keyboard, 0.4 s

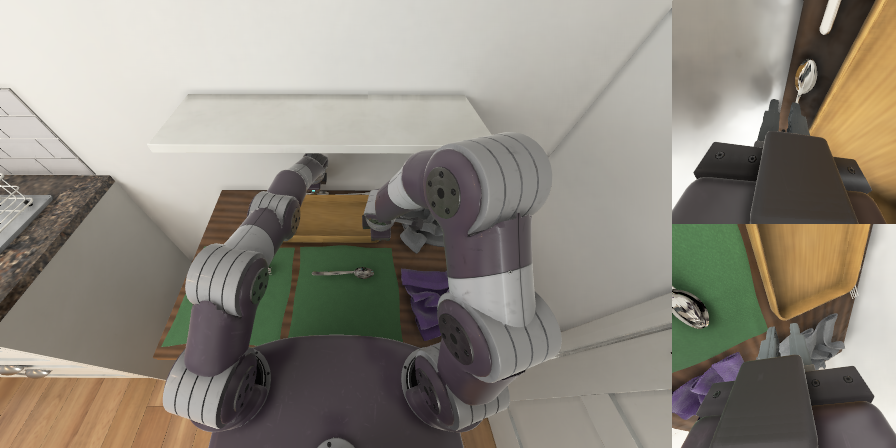R 129 588 436, 15 90 41, 1 -41 91, 18. L -92 644 681, -14 86 49, -1 49 -87, 17. Base. Head 0 52. Camera 690, 0 79 61, 100 0 0

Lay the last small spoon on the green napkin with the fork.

L> d1 f8 s1 k5
